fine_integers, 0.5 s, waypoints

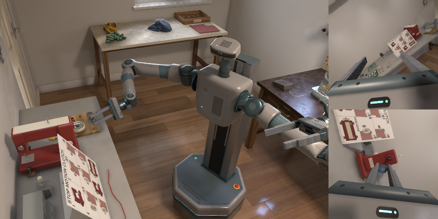R 691 -397 181, 99 -8 -10, 5 -44 89, 33. L 488 509 513, 81 -55 -22, -59 -70 -40, 128. Base. Camera 1283 722 1149, -58 -56 -59, -71 71 3
69122,-39658,18110,16460,9398,14145,3268,48767,50872,51339,20645,-11614,18944,12800,0,0,0

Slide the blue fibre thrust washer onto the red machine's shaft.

70491,-36513,20123,12105,12468,14343,2269,48767,50859,51337,20642,-11622,18955,12800,-16,-12,3
